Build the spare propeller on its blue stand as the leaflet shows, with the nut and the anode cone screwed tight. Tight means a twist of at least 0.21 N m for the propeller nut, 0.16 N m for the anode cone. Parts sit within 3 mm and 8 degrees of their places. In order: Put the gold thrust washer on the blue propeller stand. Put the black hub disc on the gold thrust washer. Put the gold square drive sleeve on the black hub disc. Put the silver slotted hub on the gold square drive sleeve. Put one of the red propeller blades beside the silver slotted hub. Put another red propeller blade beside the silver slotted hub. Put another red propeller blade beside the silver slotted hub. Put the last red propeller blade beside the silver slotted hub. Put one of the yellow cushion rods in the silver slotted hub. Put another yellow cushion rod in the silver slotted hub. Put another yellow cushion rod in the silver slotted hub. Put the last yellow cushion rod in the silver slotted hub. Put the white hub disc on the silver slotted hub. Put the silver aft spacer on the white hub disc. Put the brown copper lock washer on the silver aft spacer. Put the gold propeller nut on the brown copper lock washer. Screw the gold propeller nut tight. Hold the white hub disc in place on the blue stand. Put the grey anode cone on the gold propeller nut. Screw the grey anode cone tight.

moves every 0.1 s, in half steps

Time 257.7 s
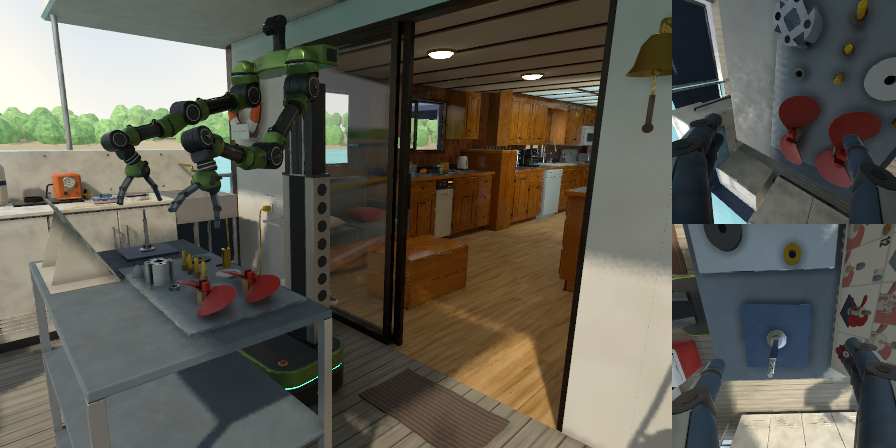C512 R309557648500600500428500431126t500425646i512574647m488574647e340471704 L395557555479588457567545559126t500575645i512426647m488426647e435514644

R503500503 L500500502
R501502496499504502500 L500504508497500503500
R502504483496510507500 L501508518493498506500
R502506458487522516500e519536501 L501514543485498514500
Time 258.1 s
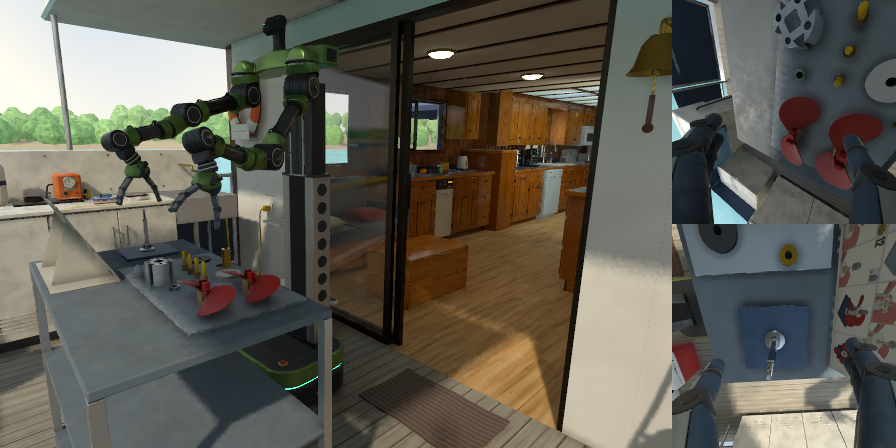C512 R309557646498600499426498433126t500425646i512574647m488574647e341473704 L395557556478586455566547558126t500575645i512426647m488426647e436515645

R506508426480538526500e528536497 L501516570475496523500
R514506401472554530500 L509510599469494531500
R524498384464566530500 L516496620464492538500
R536488383461574524500 L523476630467492539500
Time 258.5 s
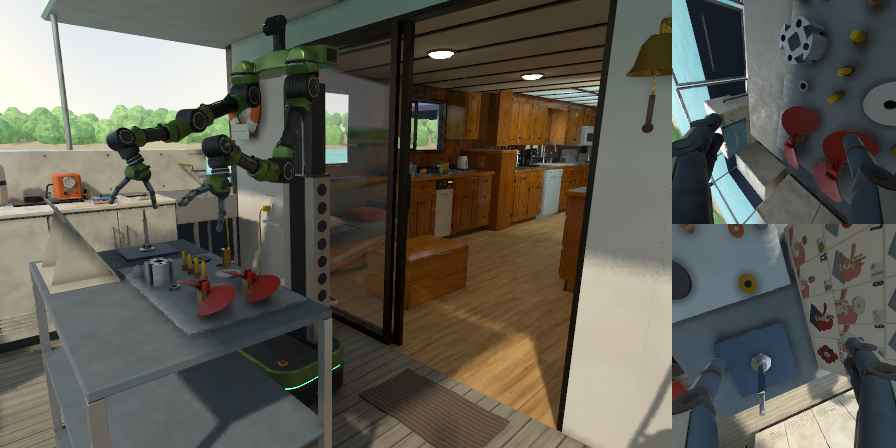C512 R311558632483598489414479454126t500425646i512574647m488574647e346479704 L395559569468575442556564552126t500575645i512426647m488426647e444529664

R550480386456580515500 L530460633469494539500
R564470395455582503500 L533444630472494536500
R577464404455580493500 L536434627476496535500
R590458417456576482500 L537426621477496533500
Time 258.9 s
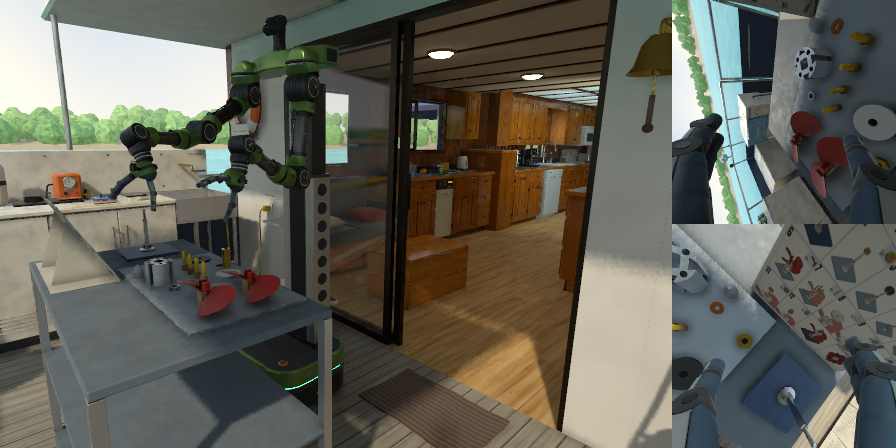C512 R321553612469592477405471508126t500425646i512574647m488574647e355491705 L400549592455554429537584540126t500575645i512426647m488426647e458539689

R598454430459572475500 L539424614481496530500
R595454445464562470500 L536426600484496527500
R586458457469550469500 L531434583487498522500
R567468473477534475500 L524450560490498517500
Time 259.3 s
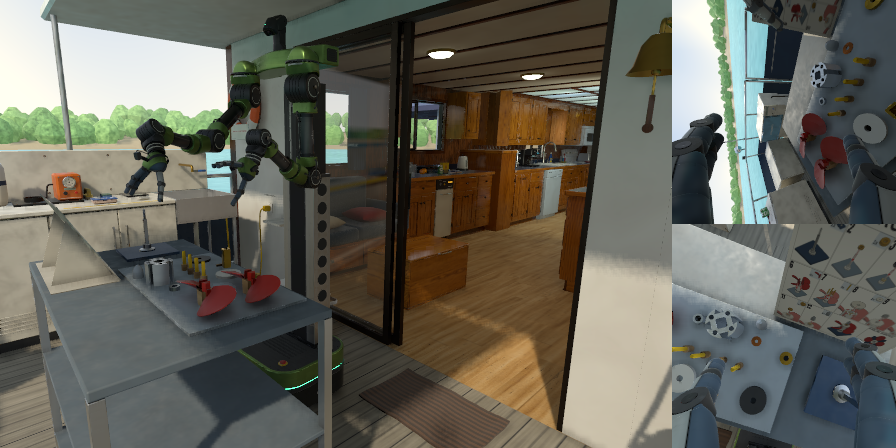C512 R337545603475592469411491545126t500425646i512574647m488574647e363501708 L405536608450541423524591533126t500575645i512426647m488426647e470539707

R545478482483522482500 L517466541493500512500
R527488491489512488500 L510480524
R516496498494506493500
R506498500
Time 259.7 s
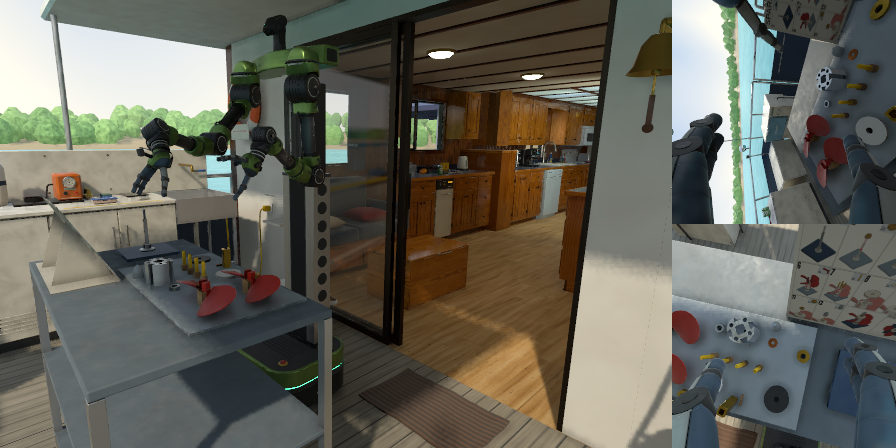C512 R341543601479591466414500552126t500425646i512574647m488574647e365504710 L407533612449537422520593531126t500575645i512426647m488426647e473539712

L501500504
R500500502
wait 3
R501500504 L501502504
R501500506 L501502506
hold
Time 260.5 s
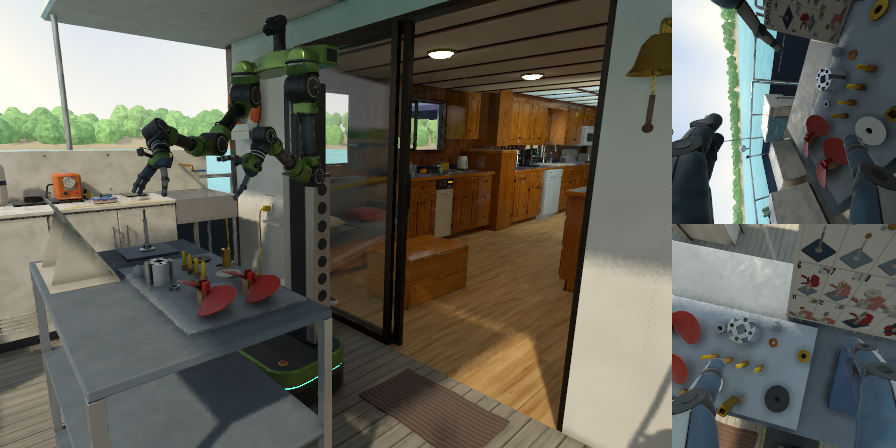C512 R341543601479591465414500552126t500425646i512574647m488574647e365504710 L407533612449537422520593531126t500575645i512426647m488426647e473539712

hold
hold
hold
B500502501
B501507503
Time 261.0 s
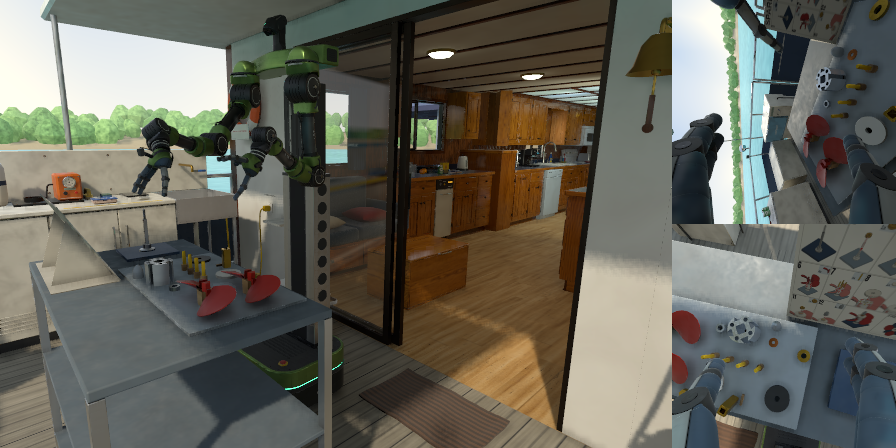C512 R342543601479591465414500551126t500425646i512574647m488574647e366504710 L407533612449537422520593531126t500575645i512426647m488426647e474539712

B503515505
R504502499 B505523508
B506531511
B507538514
